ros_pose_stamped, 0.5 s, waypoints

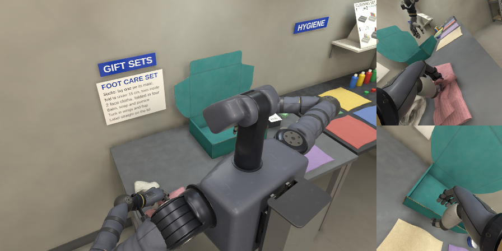R 484 -398 987, 0 0 -100, 98 -22 0, 46, tips 15 16 124, 21 78 126, 4 78 125, -13 78 122, -27 80 109. L 398 86 843, 2 -35 -94, -8 94 -35, 2, tips 14 -42 122, 22 -59 125, 5 -59 126, -13 -53 122, -27 -55 109. Base. Camera -282 430 1809, 66 -48 -58, -61 -79 -3
right_pose: {position: {x: 0.4838, y: -0.3985, z: 0.9867}, orientation: {x: -0.780, y: -0.625, z: 0.002, w: 0.000}}
right_gripper: {position: 0.0463}
right_thumb: {thumb_x: 0.0148, thumb_y: 0.0164, thumb_z: 0.1243}
right_index: {index_x: 0.0210, index_y: 0.0777, index_z: 0.1255}
right_middle: {middle_x: 0.0039, middle_y: 0.0778, middle_z: 0.1252}
right_ring: {ring_x: -0.0125, ring_y: 0.0778, ring_z: 0.1218}
right_little: {little_x: -0.0275, little_y: 0.0798, little_z: 0.1094}
left_pose: {position: {x: 0.3976, y: 0.0858, z: 0.8429}, orientation: {x: -0.039, y: 0.984, z: -0.176, w: 0.005}}
left_gripper: {position: 0.0016}
left_thumb: {thumb_x: 0.0145, thumb_y: -0.0425, thumb_z: 0.1220}
left_index: {index_x: 0.0217, index_y: -0.0587, index_z: 0.1252}
left_middle: {middle_x: 0.0045, middle_y: -0.0594, middle_z: 0.1257}
left_ring: {ring_x: -0.0126, ring_y: -0.0530, ring_z: 0.1219}
left_little: {little_x: -0.0272, little_y: -0.0554, little_z: 0.1087}
base: {forward: 0.0000, left: 0.0000, turn_left: 0.000}

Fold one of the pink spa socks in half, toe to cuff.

right_pose: {position: {x: 0.4837, y: -0.3982, z: 0.9867}, orientation: {x: -0.785, y: -0.620, z: 0.002, w: -0.001}}
right_gripper: {position: 0.0457}
right_thumb: {thumb_x: 0.0149, thumb_y: 0.0165, thumb_z: 0.1243}
right_index: {index_x: 0.0209, index_y: 0.0773, index_z: 0.1255}
right_middle: {middle_x: 0.0039, middle_y: 0.0773, middle_z: 0.1252}
right_ring: {ring_x: -0.0125, ring_y: 0.0779, ring_z: 0.1218}
right_little: {little_x: -0.0274, little_y: 0.0800, little_z: 0.1094}
left_pose: {position: {x: 0.4010, y: 0.0865, z: 0.8386}, orientation: {x: -0.040, y: 0.983, z: -0.177, w: 0.005}}
left_gripper: {position: 0.0000}
left_thumb: {thumb_x: 0.0167, thumb_y: -0.0545, thumb_z: 0.1174}
left_index: {index_x: 0.0207, index_y: -0.0479, index_z: 0.1212}
left_middle: {middle_x: 0.0047, middle_y: -0.0530, middle_z: 0.1226}
left_ring: {ring_x: -0.0126, ring_y: -0.0528, ring_z: 0.1219}
left_little: {little_x: -0.0271, little_y: -0.0554, little_z: 0.1087}
base: {forward: -0.0003, left: 0.0000, turn_left: 0.001}
